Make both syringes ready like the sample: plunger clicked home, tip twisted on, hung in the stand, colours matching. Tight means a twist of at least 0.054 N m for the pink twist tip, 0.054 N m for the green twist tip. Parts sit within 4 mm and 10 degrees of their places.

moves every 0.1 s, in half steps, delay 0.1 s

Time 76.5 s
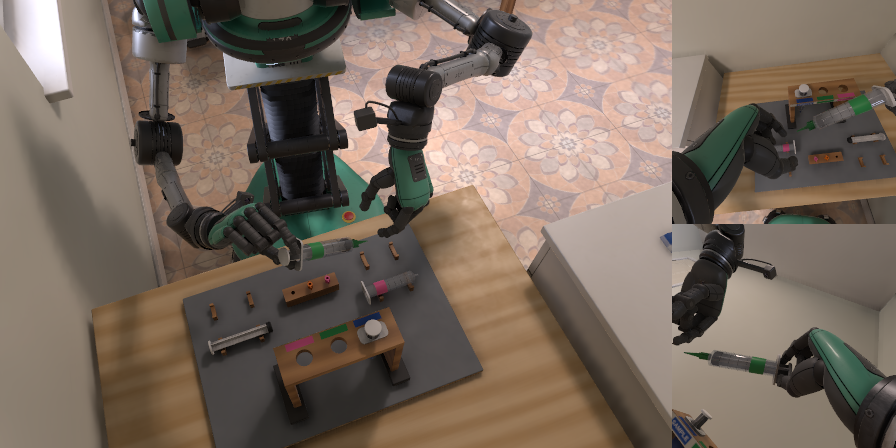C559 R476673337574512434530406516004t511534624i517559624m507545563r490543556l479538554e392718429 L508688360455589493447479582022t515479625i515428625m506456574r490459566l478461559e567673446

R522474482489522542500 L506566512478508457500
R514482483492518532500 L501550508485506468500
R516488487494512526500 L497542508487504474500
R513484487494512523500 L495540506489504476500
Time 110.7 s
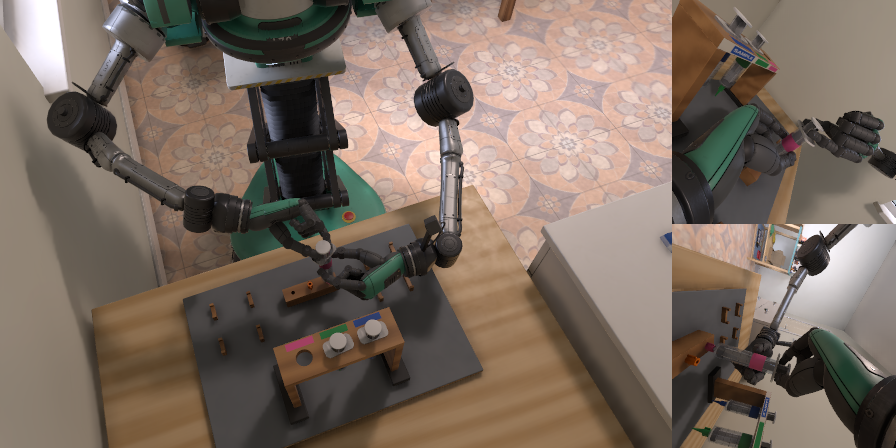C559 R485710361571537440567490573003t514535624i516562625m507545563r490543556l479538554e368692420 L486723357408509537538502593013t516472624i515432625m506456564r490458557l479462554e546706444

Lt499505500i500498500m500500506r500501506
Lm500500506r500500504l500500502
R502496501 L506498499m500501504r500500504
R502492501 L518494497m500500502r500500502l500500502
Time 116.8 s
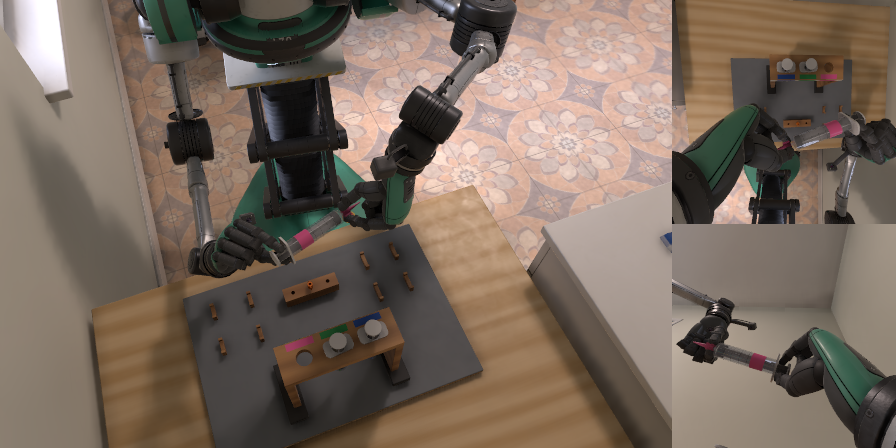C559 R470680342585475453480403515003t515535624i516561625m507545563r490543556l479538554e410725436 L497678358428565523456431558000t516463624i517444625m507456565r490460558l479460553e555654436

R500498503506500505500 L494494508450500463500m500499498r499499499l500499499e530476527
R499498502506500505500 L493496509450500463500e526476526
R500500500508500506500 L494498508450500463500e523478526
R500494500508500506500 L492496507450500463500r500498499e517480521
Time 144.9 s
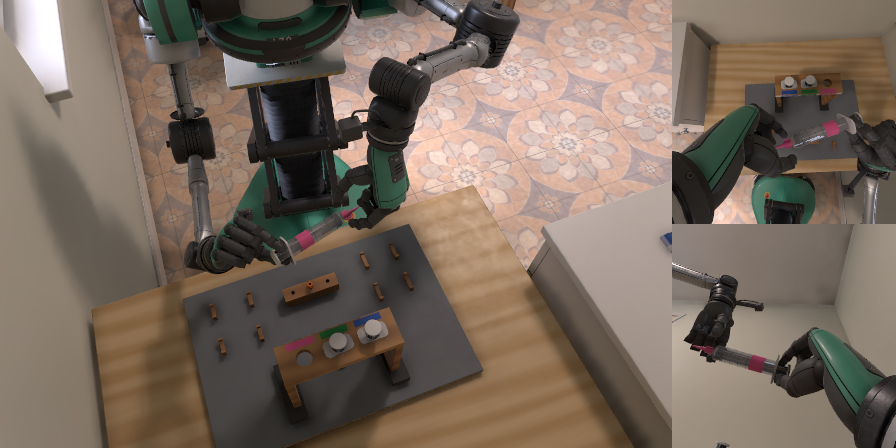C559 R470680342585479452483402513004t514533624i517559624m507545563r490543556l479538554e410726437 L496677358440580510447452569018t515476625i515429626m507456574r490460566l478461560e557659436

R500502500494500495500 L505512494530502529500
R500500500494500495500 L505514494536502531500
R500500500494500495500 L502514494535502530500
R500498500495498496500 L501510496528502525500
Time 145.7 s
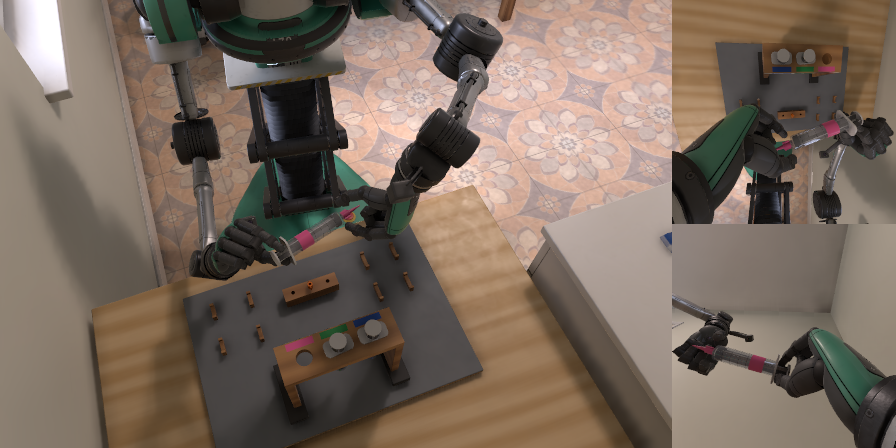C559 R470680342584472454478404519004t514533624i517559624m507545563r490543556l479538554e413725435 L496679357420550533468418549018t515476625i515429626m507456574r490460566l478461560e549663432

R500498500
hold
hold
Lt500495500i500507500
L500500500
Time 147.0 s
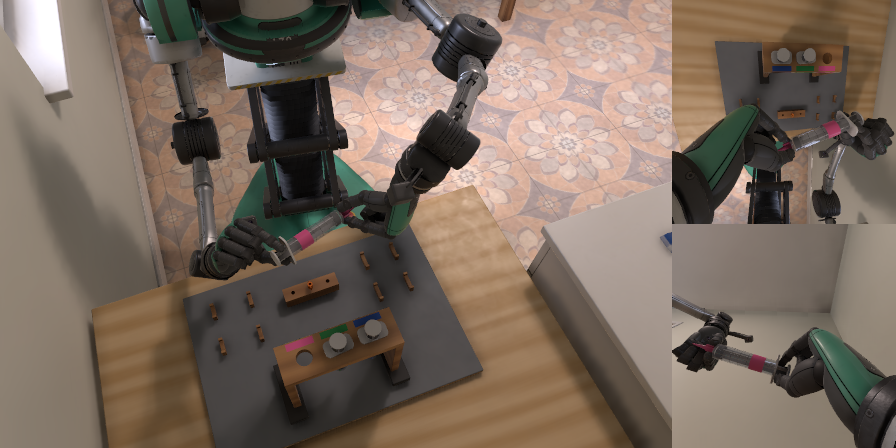C559 R470680342584472453478404519004t514533624i517559624m507545563r490543556l479538554e414725435 L496680357420550533468418548001t515466625i516444627m507456574r490460566l478461560e549663431

Lt501486495i502512495m500500497r500500497l501500497
Lt501489497i501507498l501500497
Li501506498m500500497r500500497l501500497
Lm500500497r500500497l500500497
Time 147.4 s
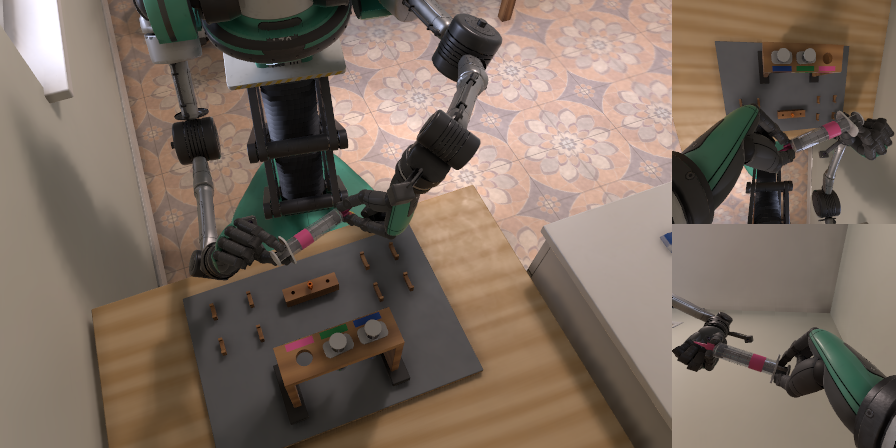C559 R470680342584472453478404519004t514533624i517559624m507545563r490543556l479538554e414725435 L496680357420550533468418548001t516467625i517447626m507456571r490460563l479461557e549663431

Lm500500497
Lm500500497r500500497l500499498
hold
Lm500500497r499499498l500499499
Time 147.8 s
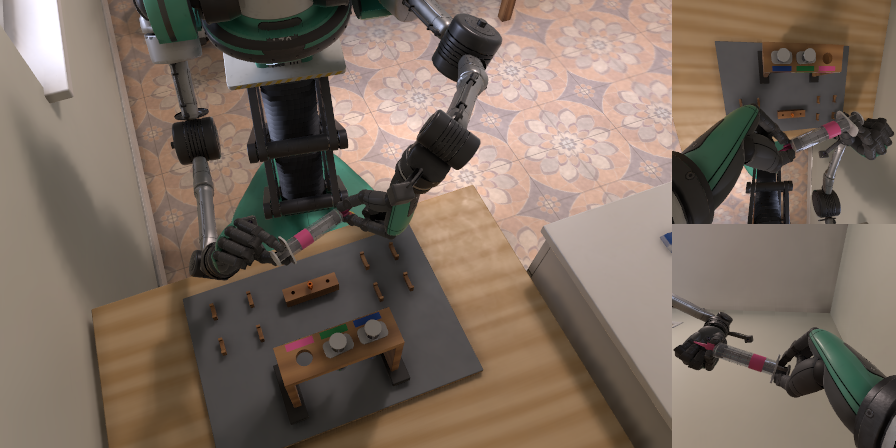C559 R470680342584472453478404519004t514533624i517559624m507545563r490543556l479538554e414725435 L496680357420550533468418548001t516467625i517447626m507456567r491460560l479460554e549663431

hold
hold
Lt501485495i502510496r500499499l500499499
Lt502480493i503515494m500499499
Li503515494r500499498l500499499
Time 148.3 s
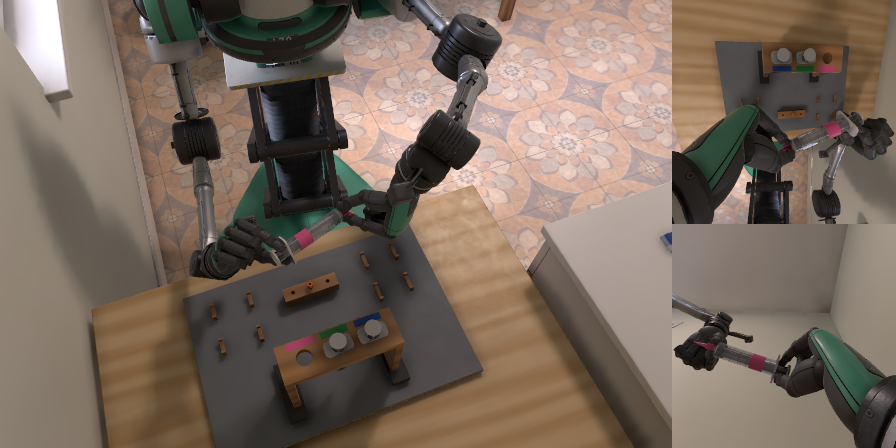C559 R470680342584472453478404519004t514533624i516559624m507545563r490543556l479538554e414725435 L496680357420550533468418548000t516467625i517447626m507456565r490458558l478459553e549663431

Lt501478492i502517493m500499499r500499498l500499499
Lt501475490i501521490m500500499
Lt501474489i501527486r500499499
Lt501472487i503531483
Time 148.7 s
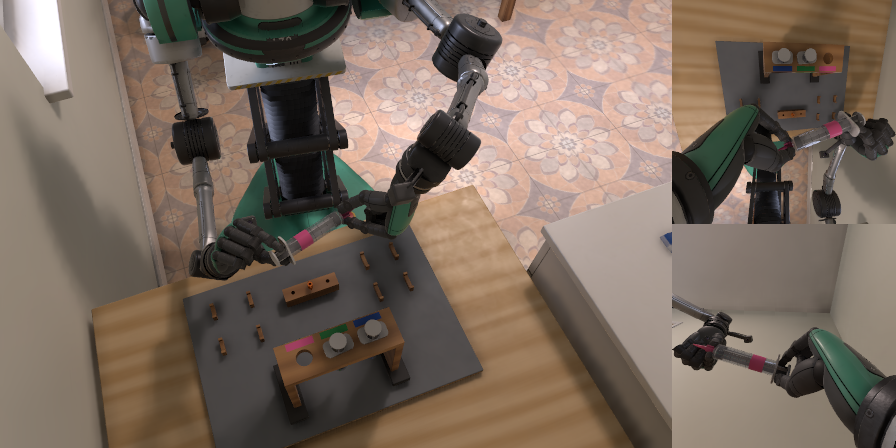C559 R470680342584472453478404519004t514533624i516559624m507545563r490543556l479538554e413725435 L496680357420550533468418548000t517464624i518445627m507455563r490457556l478458551e549663431

Lt502472487l502503502
hold
hold
Ll501502502
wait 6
L502500501498500499500
L500498503495500496500
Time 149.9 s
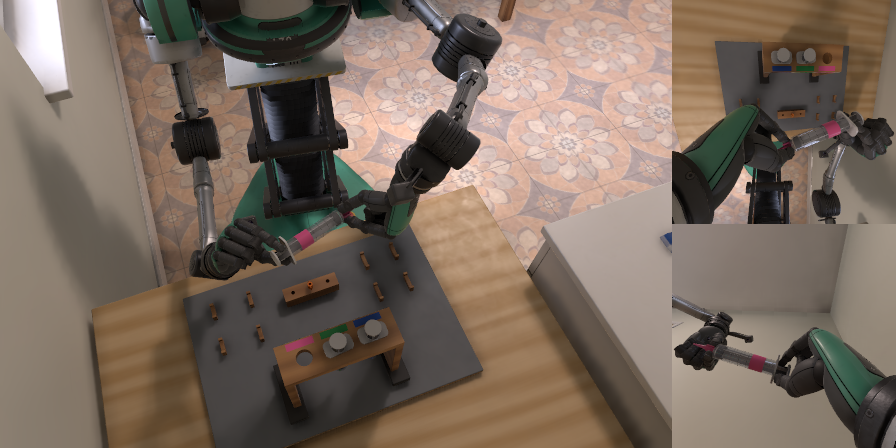C559 R470680342584472453478404519004t514533624i516559624m507545563r490543556l479538554e414725435 L496680357420550533468418548000t516464624i516446626m507455563r490457556l479462554e549663431

R502500501502500501500 L499498502491500493500
R500498500503500502500 L498496503484500488500e518490509
R499498502503500502500 L498496503480498487500
R499498502503500502500 L498494503480498487500
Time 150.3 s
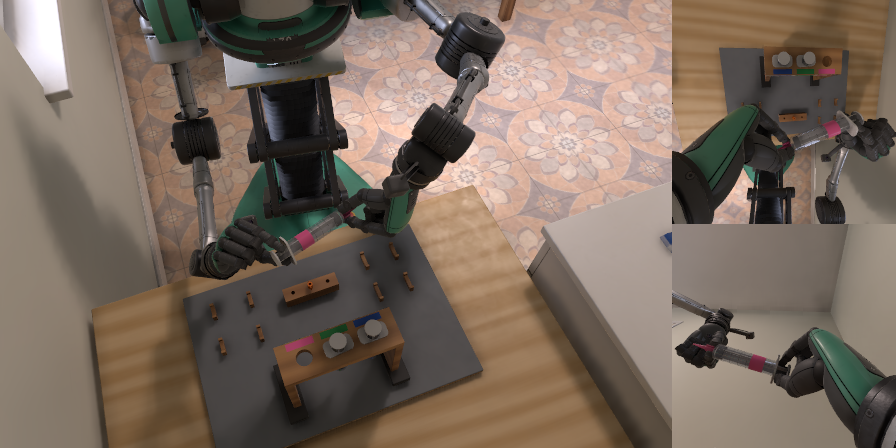C559 R470680342584473453479404518004t514533624i517559624m507545563r490543556l479538554e413725436 L496680357423556530464423553000t516463624i516445626m507455563r490457556l479462554e551663432

R502500501503500502500 L499496502480498487500
R500498500503500502500 L498496503481500485500
R500498500505502504500 L498496503481500485500
L498496503480500487500
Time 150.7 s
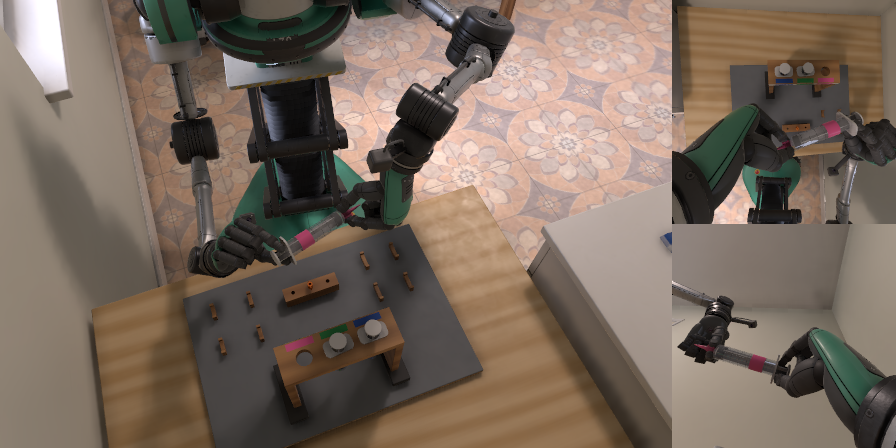C559 R470680342584475453480403516004t514533624i517559624m507545563r490543556l479538554e412725436 L496679357429567521457435562000t517463624i516445626m507455563r490457556l479462554e555662435

R499500502503500502500 L498496503480498487500
R499500502503500502500 L499498504482498488500
R500500500 L499498502489500491500
L500498500495500496500
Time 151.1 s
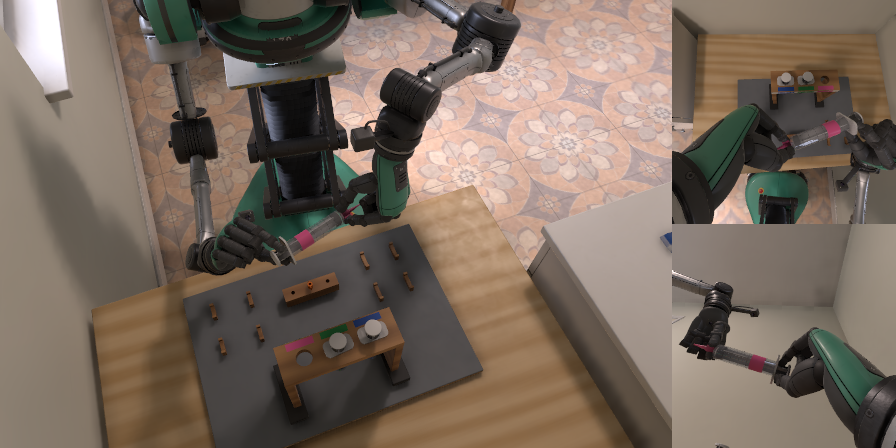C559 R470680342585477452482403514004t513533624i517559624m507545563r490543556l479538554e412726437 L496679358435575511451448570000t517463623i516444626m507455563r490457556l479462554e558662437

R500498500502500501500
hold
L499500502498500499500
hold
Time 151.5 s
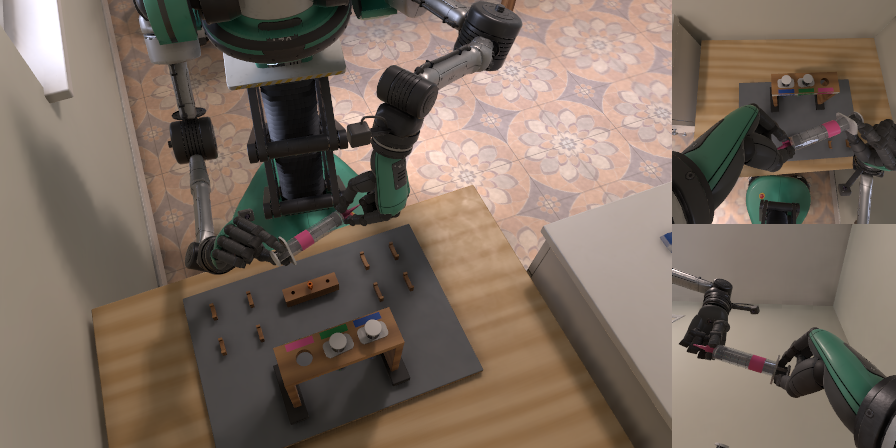C559 R470679342585478452482403514005t513532625i517559624m507545563r490543556l479538554e411726437 L496679357436576510450449571000t518463623i516444626m507455563r490457556l479462554e558661437

hold
R500500500502500504500 L500498500495500496500
R500500500505500504500 L500498500492500494500
R500500500505500504500 L499498502489500491500
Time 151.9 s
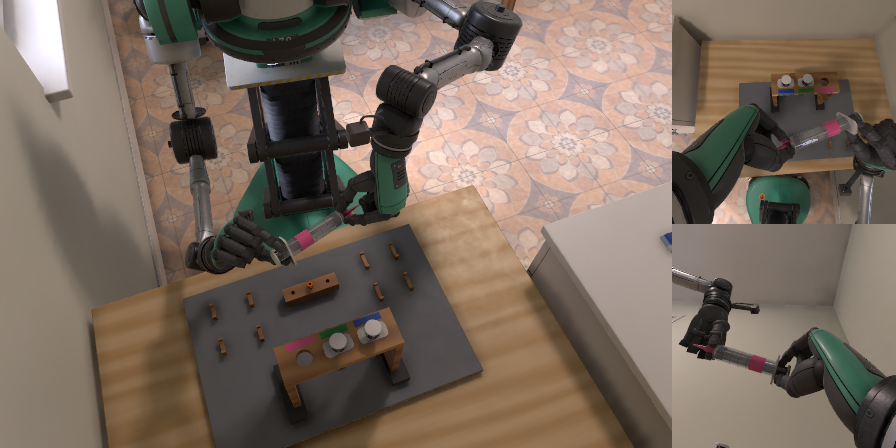C559 R470680342585478452483402513005t513532625i517559624m507545563r490543556l479538554e411726437 L496679357437577509450450571000t518463623i516444626m507455563r490457556l479462554e558661438

R502500501505500504500 L499498502489498491500
R502498501 L499498502
L499498502495500496500
hold
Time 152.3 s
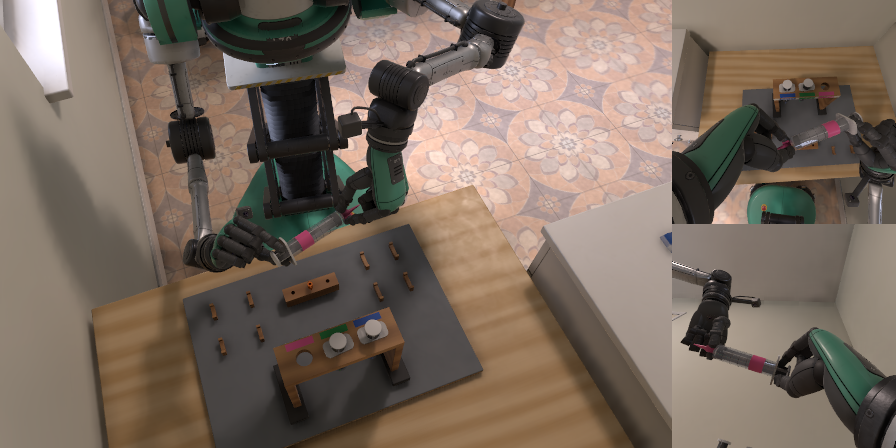C559 R470680342585481451484402511005t513531625i517558623m507545563r490543556l479538554e410727438 L496679357440580504448457574000t518463623i516444626m507455563r490457556l479462554e559661438

L500500500
hold
hold
Lt500486495i503517494
Lt501500500i500501500
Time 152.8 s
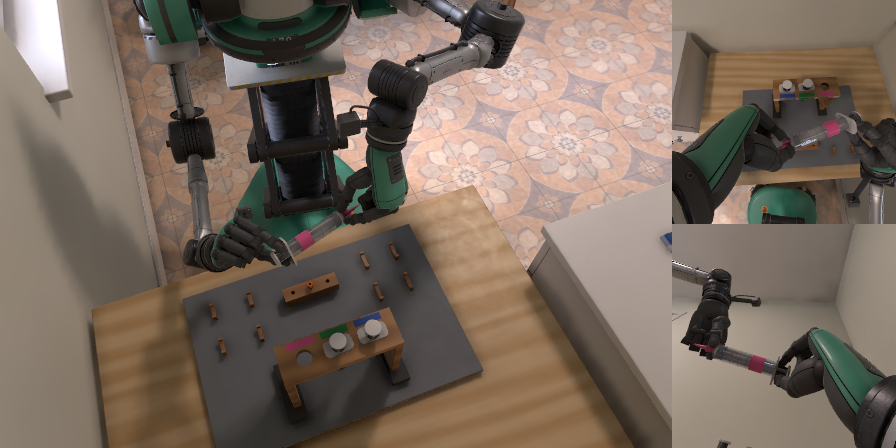C559 R470680342585481451484402511005t513531625i517558623m507545563r490543556l479538554e410727437 L496679358441580504448458574000t518463623i516444627m507455563r490457556l479462554e560661438

Lt500501500i500499500
Lt500502500i500500499
Lt500502500i500500499
Lt500502500i500499499
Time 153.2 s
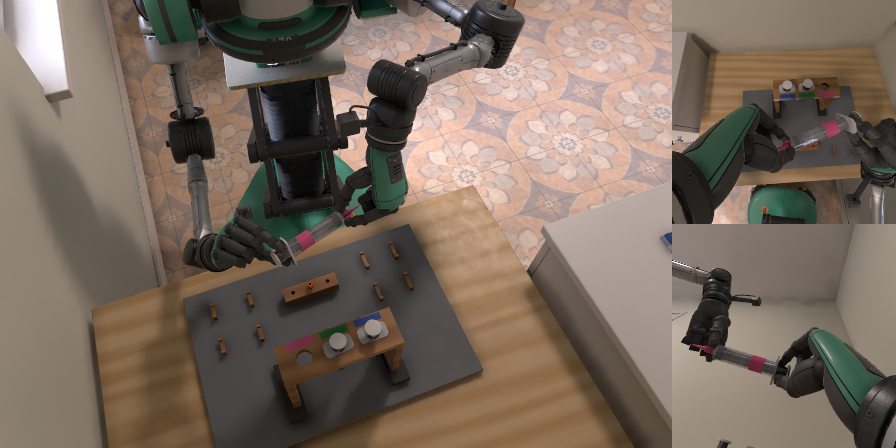C559 R471680342585481451485402511005t513532625i517558624m507545563r490543556l479538554e410727438 L496679357441581504448458574002t517465624i515440627m507455563r490457556l479462554e560661438

Lt499509500i499492498m500500502r500502503l500500501
Lt498514500i499488498m500501507r500503504l500499503
Lt498511501m500500505r500503504l500500502
Lt499503500i500497500m500500503r500501505
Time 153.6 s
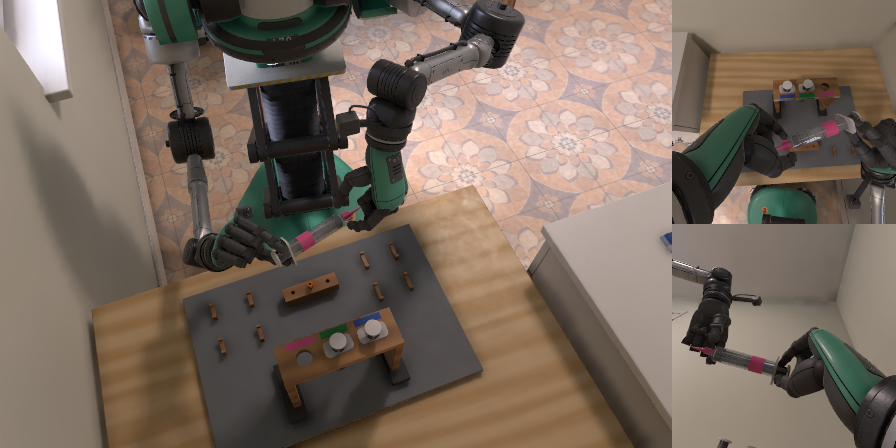C559 R471680342585482451485402511005t513532625i517558624m507545563r490543556l479538554e410727438 L496679357441581504447458574017t516476624i515431625m507456567r490459560l479462556e560661438

Lm500501504r500500504l500500501
Lt500497500i501503501r500499503
Lm499501504r500500502
Li500501500r500500502l500499501
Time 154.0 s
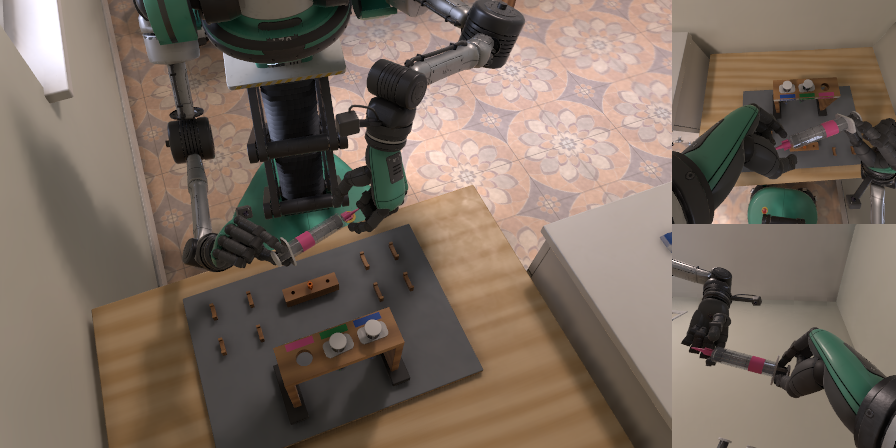C559 R471680342585482451485402511005t513532625i517558624m507545563r490543556l479538554e410727438 L496679357441581504447458574017t515476624i515430625m507457572r490460564l479462558e560661438

Lm500499502
L502498501t500503500i500497500l500499501
L509490502t500504500l500500501
R500498500499500502500 L519482502i500497500
R500492497497504510500 L529474502497500498500
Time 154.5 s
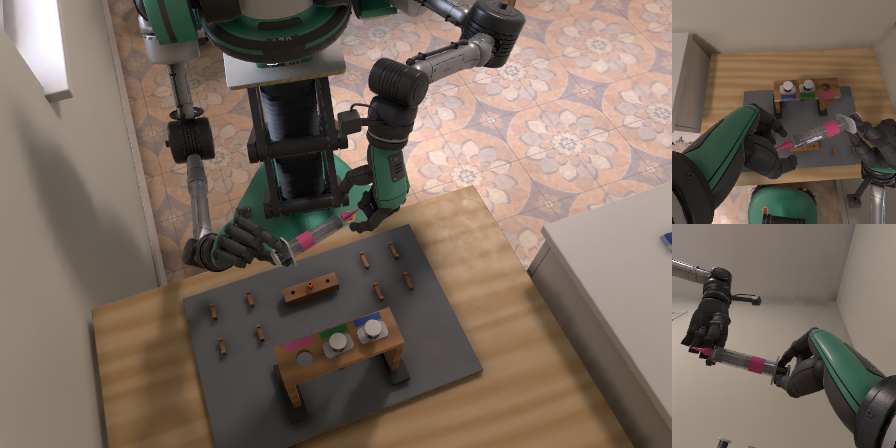C559 R471680342585482451485402511005t513532625i517558624m507545563r490543556l479538554e410727438 L497678358441581504447458574021t515478624i515428626m507456574r490460566l478461559e560661439

R501486493494510521500e469492488 L533474506494500495500
R502476488492514532500 L534478509489500488500
R504472485490518541500 L534486512482502481500
R504468483488520547500 L533496516474502472500
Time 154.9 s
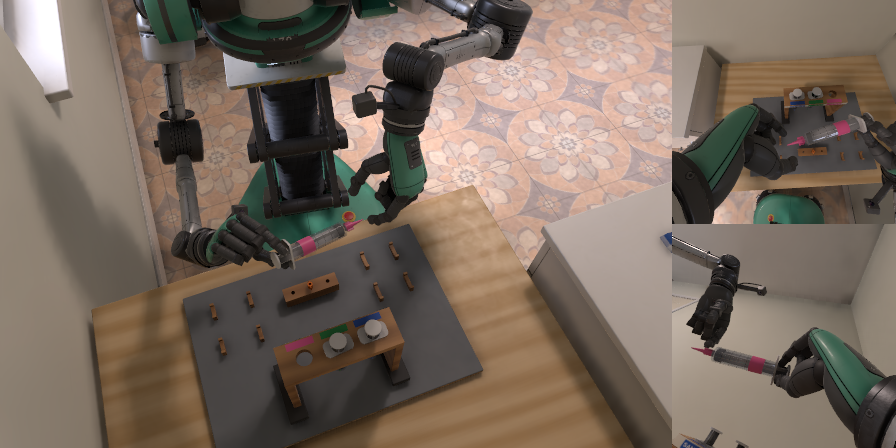C559 R471677340584494446503401516005t513532625i517558624m507545563r490543556l479538554e404725435 L504674359446584499445466576022t515479624i515427625m507456574r490460566l478461559e563659441

R507468482489520550500 L535504517469502465500e535492536
R506466479489522552500 L535510520466504460500
R508466481489522552500e412424453 L535512520464504459500
R507468478487522551500e412404450 L532516521461504459500
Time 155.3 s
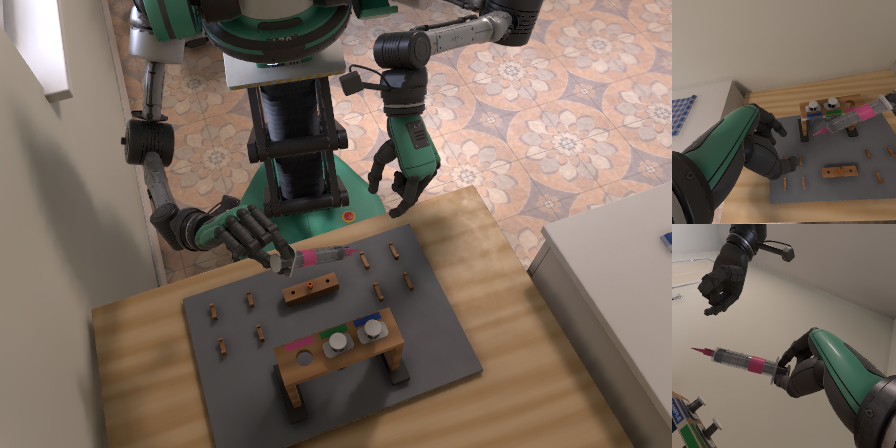C559 R472672335573517434539410521005t513532625i517558624m507545563r490543556l479538554e391717428 L512675361468593480443498582022t515479624i515427625m507456574r490460566l478461559e570658448

R510474475487522551500e419386451 L528520520461502459500
R512480469488524554500e433368452 L523526519463502460500
R513484467489522552500e451352456 L517530514463502460500
R513486464489522552500e476356463 L511538512462504457500
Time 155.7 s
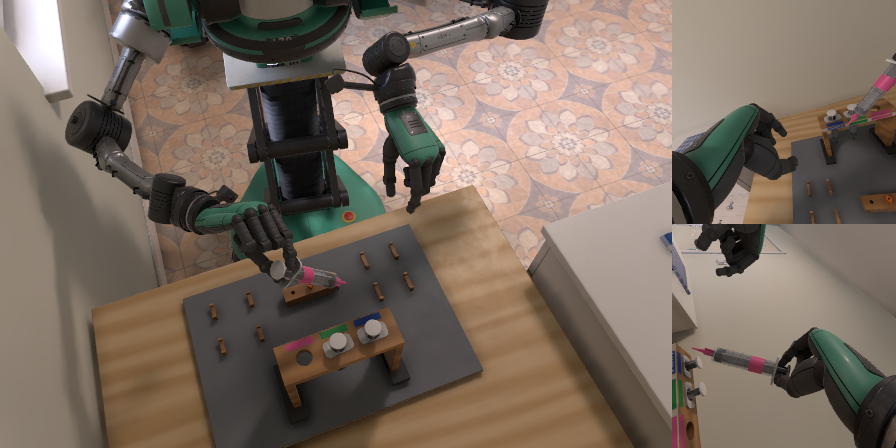C559 R475669329552533422571433519005t513532625i517558624m507545563r490543556l479538554e375696418 L519679364494590456449535578022t515479624i515427625m507456574r490460566l478461559e576660455

R513492462489522552500e505388471 L507542511462504457500
R514494460489522552500e532430472 L505544509461504459500
R517496460490522551500e551456471 L507542508463502460500
R517498460491522547500e553464476 L505540507466502465500
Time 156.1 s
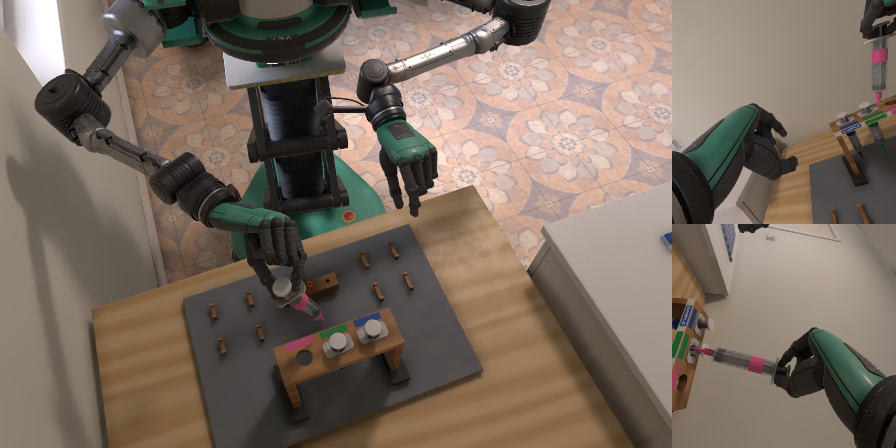C559 R476668321527540412593464512005t513532625i517558624m507545563r490543556l479538554e375673411 L521687366517573434466567566022t515479624i515427625m507456574r490460566l478461559e578665458

R517498462490518541500e552466480 L505530504472502470500
R515504471493512528500e542478485 L502518504484502482500
R512506479497506513500e530492491 L502506501492500491500
R504504488499502504500e517500495 L500500500
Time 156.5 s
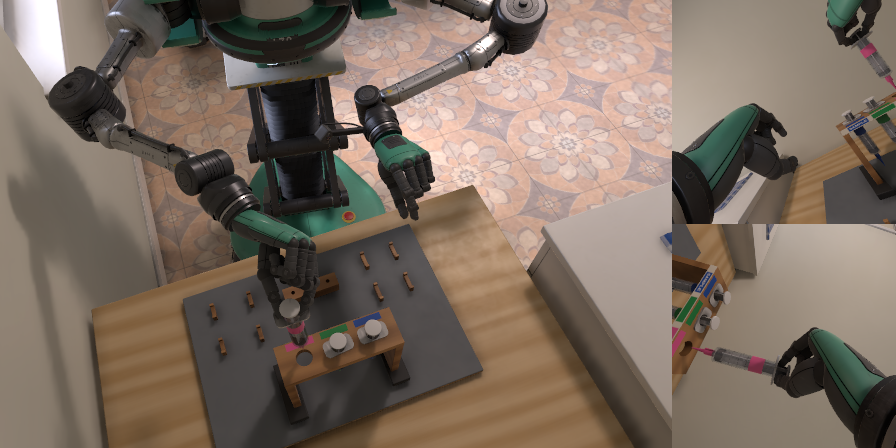C559 R479669314507539408599488503005t513532625i517558624m507545563r490543556l479538554e385667407 L522692366528558423480581555022t515479624i515427625m507456574r490460566l478461559e577670458

R501502496
R500500500
hold
hold
R502506494503496502500
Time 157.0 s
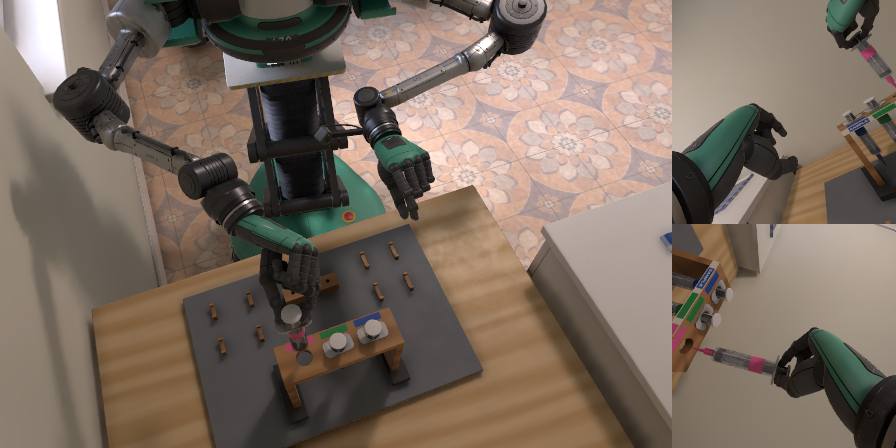C559 R479669313507539408599489503005t513532625i517558624m507545563r490543556l479538554e387667407 L522692366528557423481582554022t515479624i515427625m507456574r490460566l478461559e577671458

R504516488506494502500
R503530490
R501542496
R500544500
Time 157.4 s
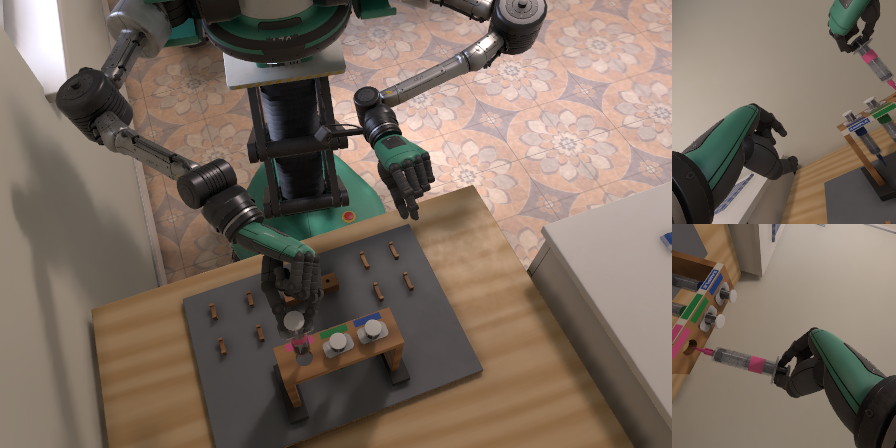C559 R480671311509541409599490505005t513532625i517558624m507545563r490543556l479538554e389667406 L522692366528557423481582554022t515479624i515427625m507456574r490460566l478461559e577671458

R499538502
R499528502
R499520502
R500516500
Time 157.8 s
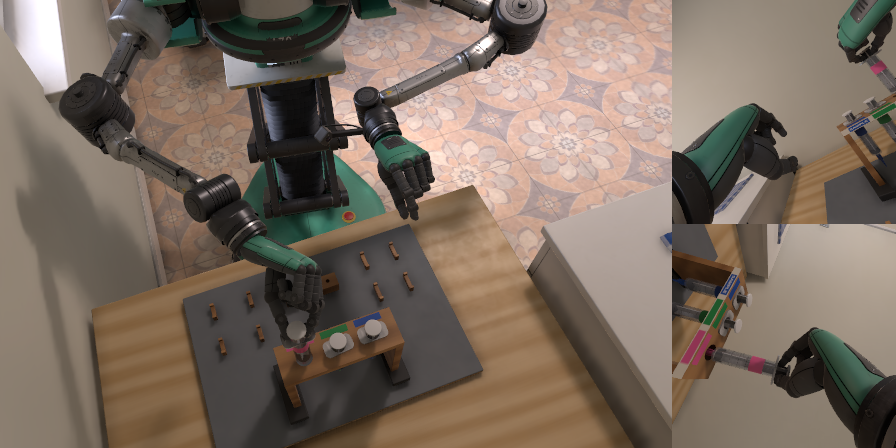C559 R480680311509541409599490505005t513532625i517558624m507545563r490543556l479538554e388671407 L522692366528557423481582554022t515479624i515427625m507456574r490460566l478461559e577671458

R500516500
R500520500
R499526502
R497540500
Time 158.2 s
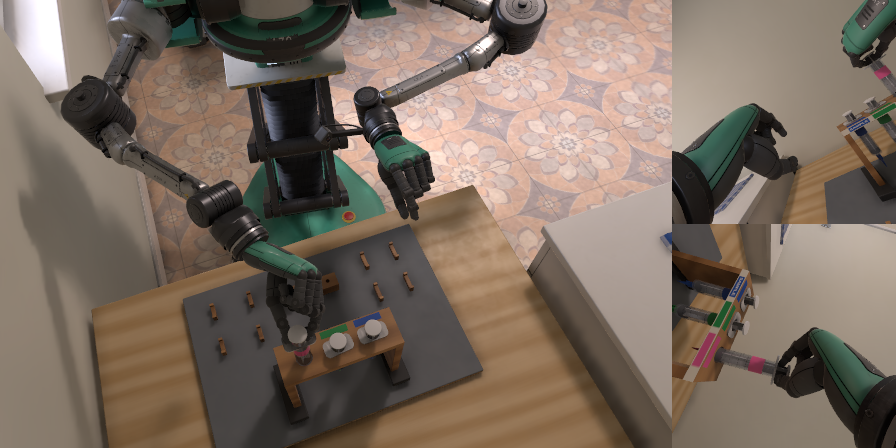C559 R480684311509541409599490505005t513532625i517558624m507545563r490543556l479538554e388673407 L522692366528557423481582554022t515479624i515427625m507456574r490460566l478461559e577671458

R498552499
R498564499
R500564500
R497560500499500502500
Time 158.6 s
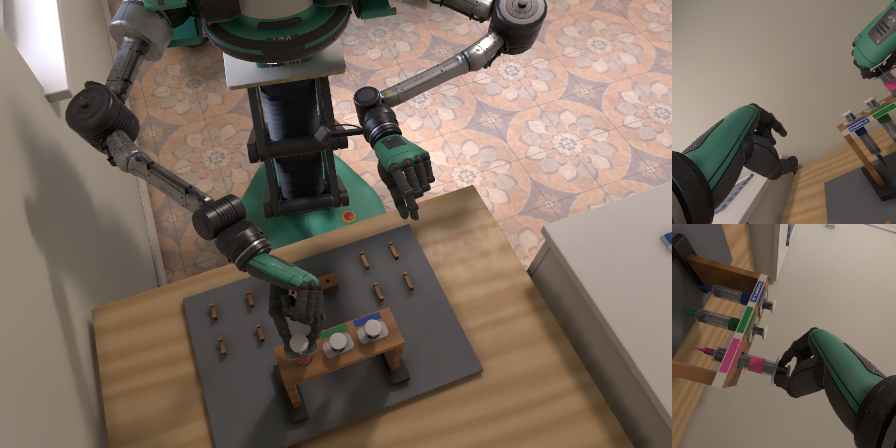C559 R480694311509541409599490505005t513532625i517558624m507545563r490543556l479538554e388678408 L522692366528557423481582554022t515479624i515427625m507456574r490460566l478461559e577671458

R497550500
R497536500
R498524499
R498516499
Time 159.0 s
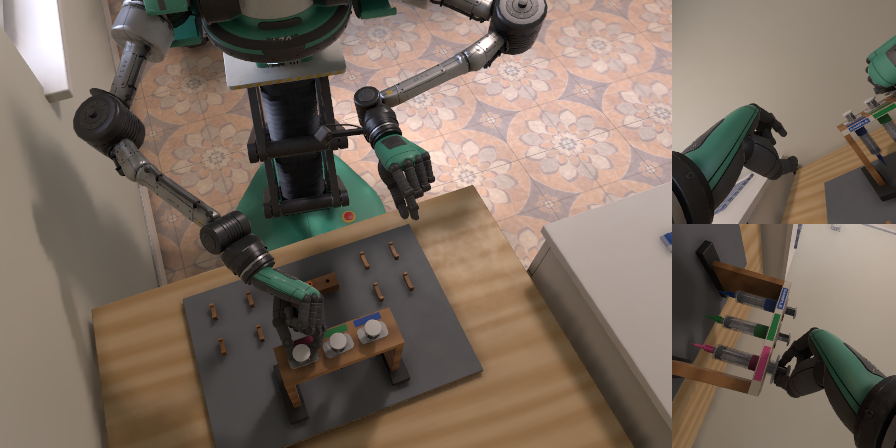C559 R479704311509541409599490505005t513532625i517558624m507545563r490543556l479538554e388683409 L522692366528557423481582554022t515479624i515427625m507456574r490460566l478461559e577671458

R498510499
R498506499
hold
hold
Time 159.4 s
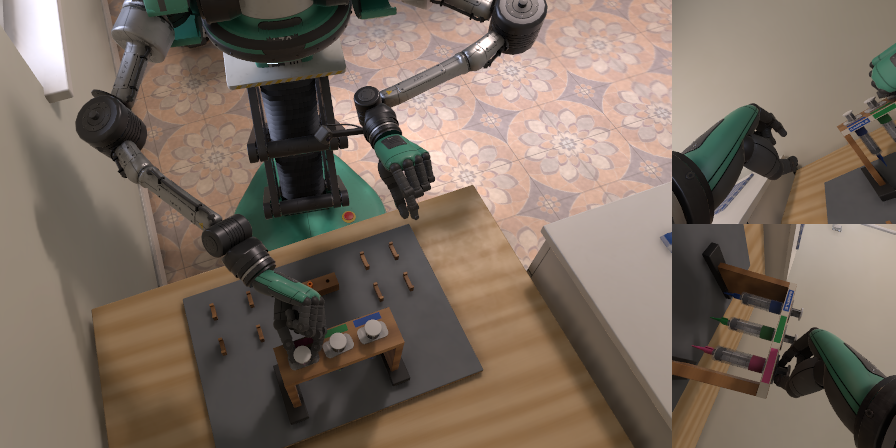C559 R480706311509541409599490505005t513532624i517558624m507545563r490543556l479538554e388684409 L522692366528557423481582554022t515479624i515427625m507456574r490460566l478461559e577671458

hold
hold
Rt503520493i502483493l500500501
Rt500501500i500499500l500500501
Rt500499500i500501500l501500500
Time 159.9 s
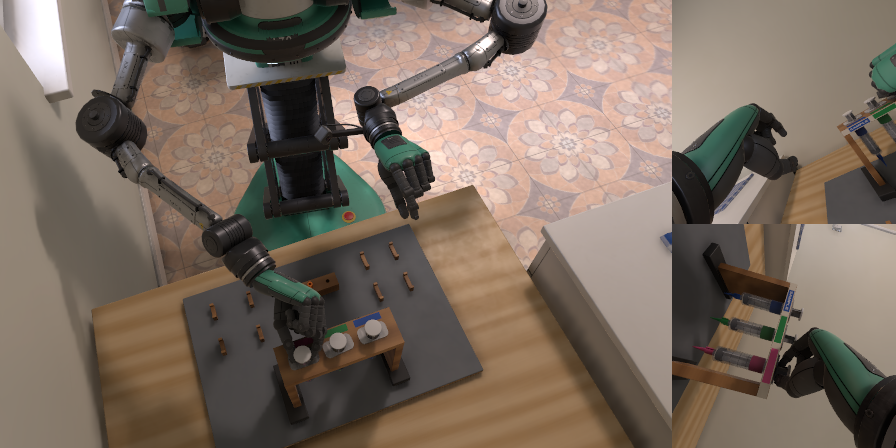C559 R480706311509541409599490505005t512532624i516559624m507545563r490543556l479538554e388684409 L522692366528557423481582554022t515479624i515427625m507456574r490460566l478461559e577671458

Rt501498500i501501500l501500500
Rt501498500i501501500
Rt501497500i501501500
Rt502489499i500510500m500499504r500498503l500500502
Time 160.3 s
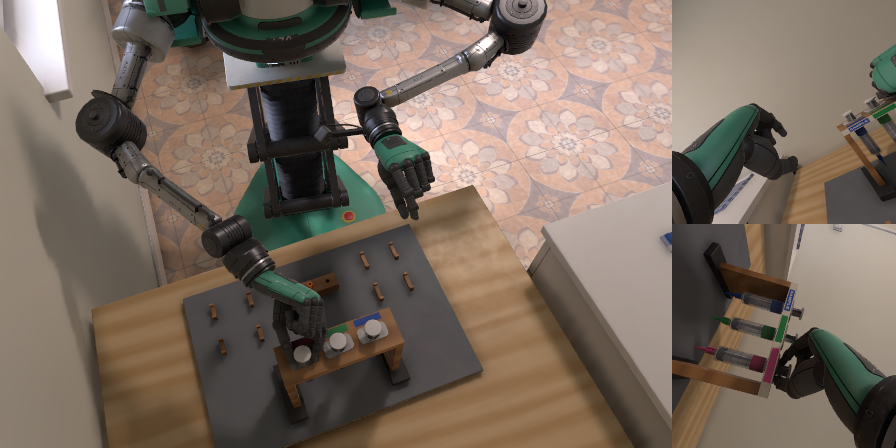C559 R479706311509541409599490505009t512530624i517562625m507545563r490543556l479538554e388684409 L522692366528557423481582554022t515479624i515427625m507456574r490460566l478461559e577671458

Ri499513500m500500506r501497504l500500503
Rt503490500i498511501m500500506r500499506
Rt504494501i499503501m500500506r500500504l500501503
R501500506i499499501m500499505r500500502
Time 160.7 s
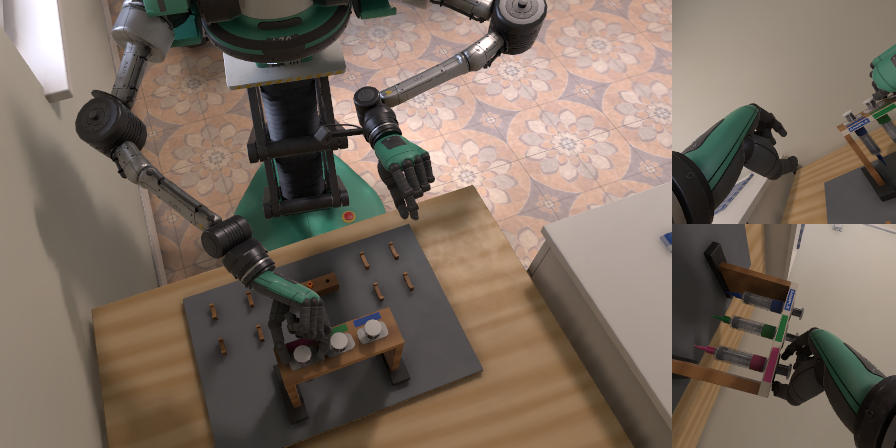C559 R479706311509541409599491505026t513519624i515575625m507545569r490540561l479538557e388684409 L522692366528557423481582554022t515479624i515427625m507456574r490460566l478461559e577671458

R499498517t504500500i500497500r500500502
R497496536t503502500i500497500r500500502l501500501
R496492556t503503500r500500502
R495486577t503503500r500500502
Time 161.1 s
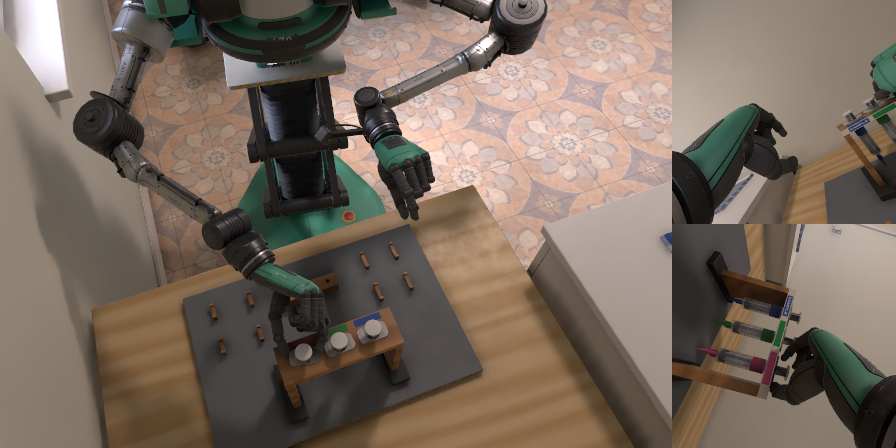C559 R479706316509541409599491505024t516519624i515572626m507544574r490541564l479539559e386686410 L522692366528557423481582554022t515479624i515427625m507456574r490460566l478461559e577671458

R492478596t501503500m500500501
R490474602t499503500e446514529
R491474598t498502500r500500501e452508525
R494480575t498501500e468504518
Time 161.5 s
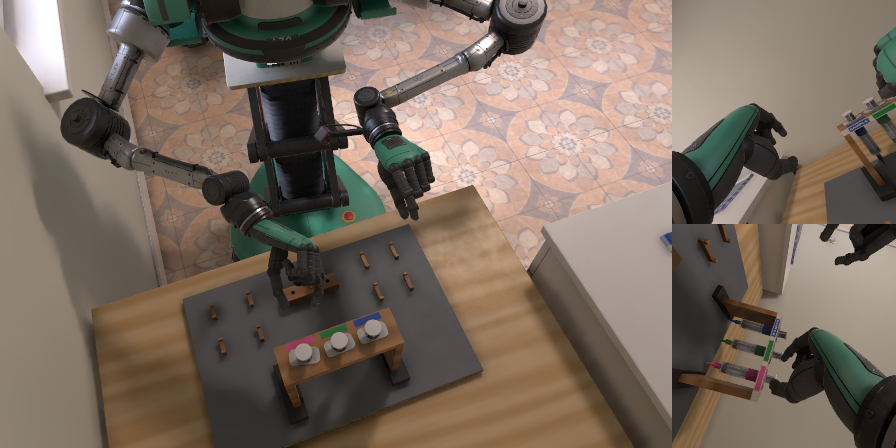C559 R477701335509540409599490505020t517522624i515571626m507544574r490540566l479539559e376692416 L522692366528557423481582554022t515479624i515427625m507456574r490460566l478461559e577671458

R498490542502500501500e484504510
R500496513
L500500500
R500498500
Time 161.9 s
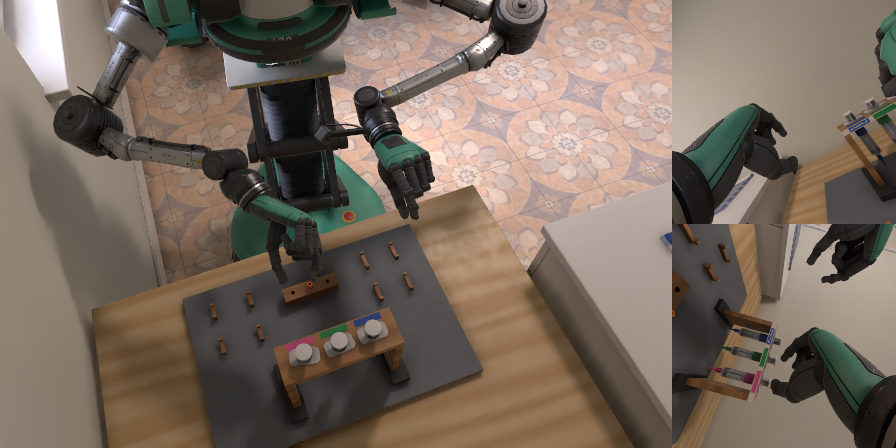C559 R476700342509541409599490505020t515523624i515571626m507544574r490540566l479539559e372692418 L522692366528557423481582554022t515479624i515427625m507456574r490460566l478461559e577671458

hold
hold
R503508467496496505500t500501500i500499500
R505518433494494511500t500512498i501487497m500500499r500500499l500500499
R508524409493494512500t500501500i500497500m499500500r500499500l500500501
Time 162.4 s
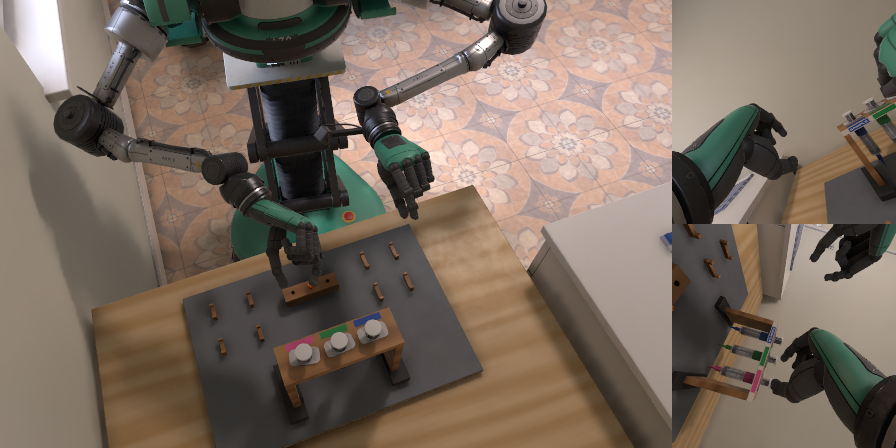C559 R477700338509540409600493507019t515523624i515570626m507544574r490540566l479539559e373692418 L522692366528557423481582554022t515479624i515427625m507456574r490460566l478461559e577671458

R508522409494494511500t500507498i500492498r500500499l500501500
R507516424497496508500t502521493i503480493m500500497r500500498l500501498
R503510441t500498501i500503501m501500500r500500501l501500500
R502506458i498510503m500500501r500500501l500499501
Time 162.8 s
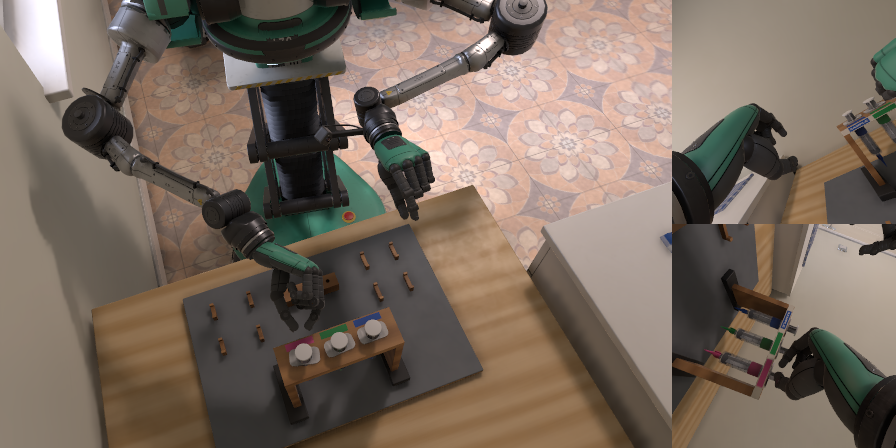C559 R479705322509538408599500510000t516539620i517553621m506544572r490540565l479540558e381686412 L522692366528557423481582554022t515479624i515427625m507456574r490460566l478461559e577671458

R502502466
R502498471
R504500475i500501500
R501500480
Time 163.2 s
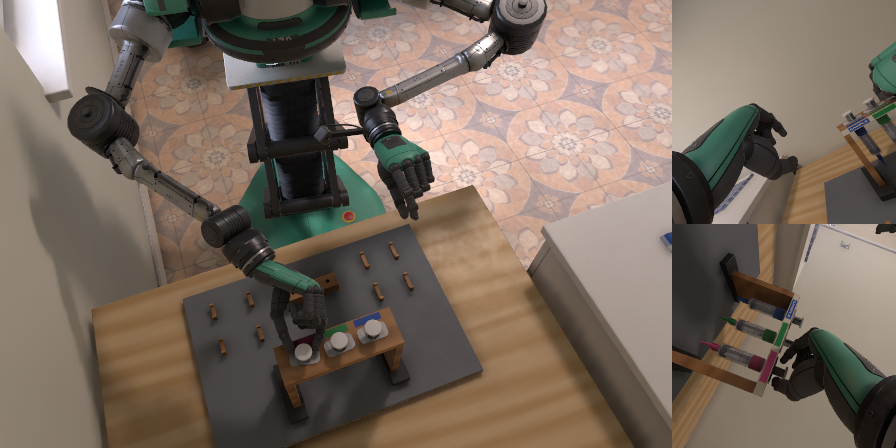C559 R479706315510538408599500510014t515526624i515567626m506544574r490540566l478539560e385683409 L522692366528557423481582554022t515479624i515427625m507456574r490460566l478461559e577671458

R500498484
R500496490
hold
R500500500
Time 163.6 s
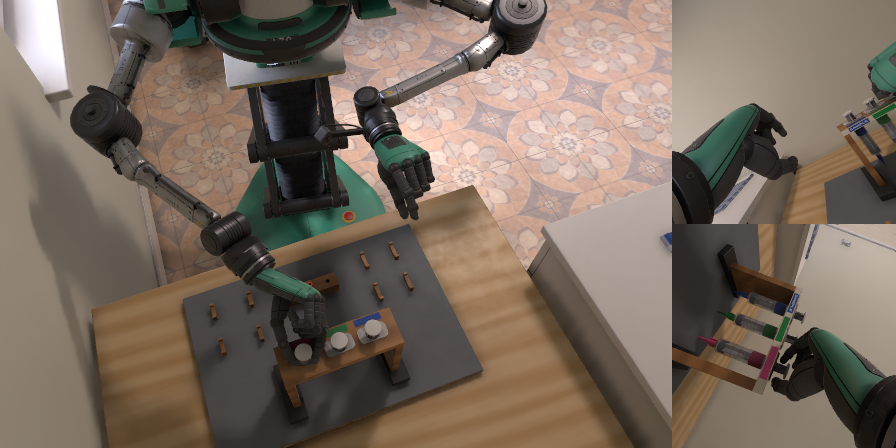C559 R479706312510538408599500510014t515526624i515567626m506544574r490540566l478539560e388681408 L522692366528557423481582554022t515479624i515427625m507456574r490460566l478461559e577671458

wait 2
Rt500506500i500495500
hold
Rt500506500i500494500
Rt500505500i501494500
Rt500501499i500498499
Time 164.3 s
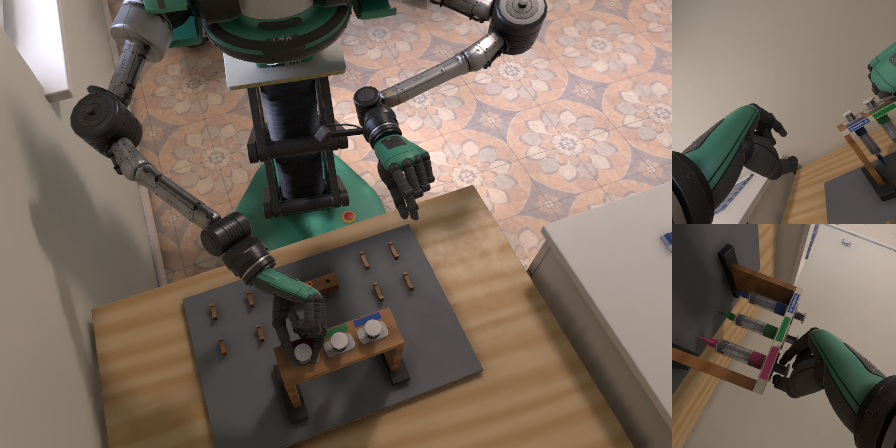C559 R479706312510538408599500510007t515531625i515563626m506544574r490540566l478539560e388681408 L522692366528557423481582554022t515479624i515427625m507456574r490460566l478461559e577671458

Rt500506498i501493498m500500499r500500499l501501499
R500500500t501512496i502488496m500500497r500500497l501500497
Rt501515495i502486495l501500497
Rm500500497r500500497l501500497
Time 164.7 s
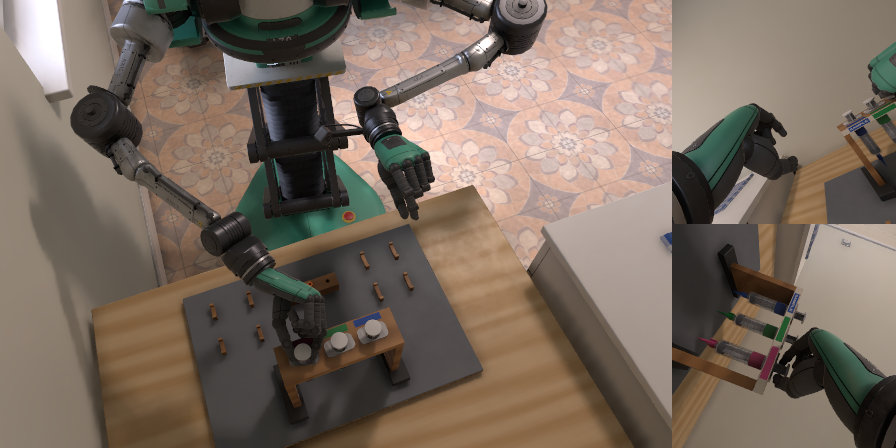C559 R479706312510538408599500510005t515532624i516561626m506544573r490540565l479539559e388681408 L522692366528557423481582554022t515479624i515427625m507456574r490460566l478461559e577671458

Ri502486495m500500497r500500497l501501497
Rm500500497r500500497
Rm500500497r500500497l500500498
Rm500500497r500500497l500500498
